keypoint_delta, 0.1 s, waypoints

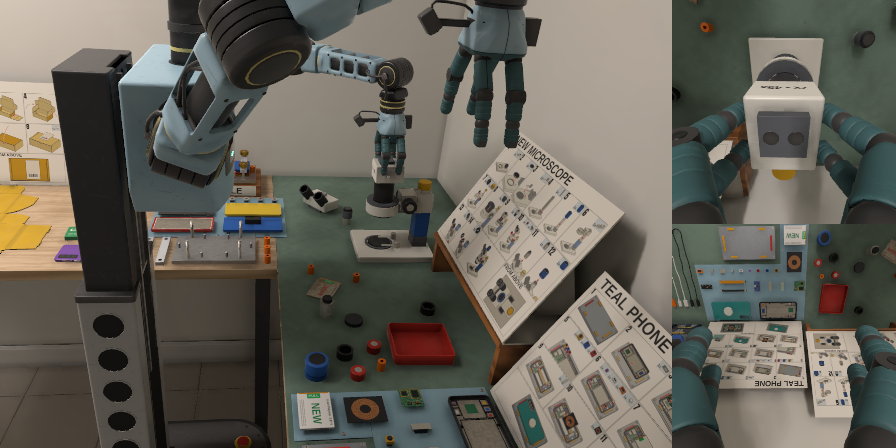R 190 189 680, 0 100 0, -12 0 99, 112, tips 19 -66 131, 19 66 131, -19 66 131, -19 -66 131. L 164 487 1292, 5 100 -1, -12 1 99, 52, tips 19 34 130, 19 -34 131, -19 -34 131, -19 34 131. Base. Camera 1530, 3 46 89, 100 -7 0

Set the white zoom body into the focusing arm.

R499500500501500500501500500 L502505499497500488494502517t500481495i500532490m500532490r500468490 B500500501
